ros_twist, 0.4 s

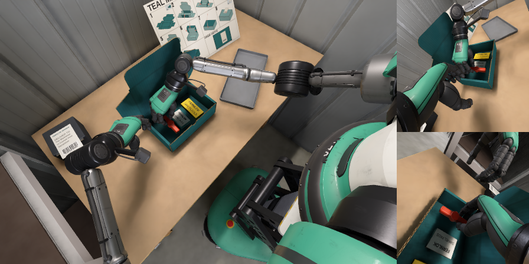R 536 67 875, 1 7 -100, 9 99 7, 13, tips 15 31 125, 21 60 126, 3 60 126, -13 53 122, -28 55 109. L 496 185 961, -4 -14 -99, -57 82 -10, 60, tips 15 -10 124, 21 -84 125, 4 -84 125, -12 -85 122, -27 -87 109. Base. Camera 213 249 1504, 29 -32 -90, -75 -66 -1

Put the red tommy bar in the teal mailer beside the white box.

right_twist: {linear: {x: 0.001, y: 0.004, z: -0.109}, angular: {x: -0.01, y: 0.01, z: 0.01}}
right_gripper: {position: 0.000}
right_thumb: {thumb_x: 0.000, thumb_y: 0.000, thumb_z: 0.000}
right_index: {index_x: 0.000, index_y: 0.000, index_z: 0.000}
right_middle: {middle_x: 0.000, middle_y: 0.000, middle_z: 0.000}
right_ring: {ring_x: 0.000, ring_y: 0.000, ring_z: 0.000}
right_little: {little_x: 0.000, little_y: 0.000, little_z: 0.000}
left_twist: {linear: {x: 0.000, y: 0.000, z: 0.000}, angular: {x: 0.00, y: 0.00, z: 0.00}}
left_gripper: {position: 0.060}
left_thumb: {thumb_x: 0.000, thumb_y: 0.000, thumb_z: 0.000}
left_index: {index_x: 0.000, index_y: 0.000, index_z: 0.000}
left_middle: {middle_x: 0.000, middle_y: 0.000, middle_z: 0.000}
left_ring: {ring_x: 0.000, ring_y: 0.000, ring_z: 0.000}
left_little: {little_x: 0.000, little_y: 0.000, little_z: 0.000}
cmd_vel: {linear: {x: 0.000, y: 0.000}, angular: {z: 0.000}}
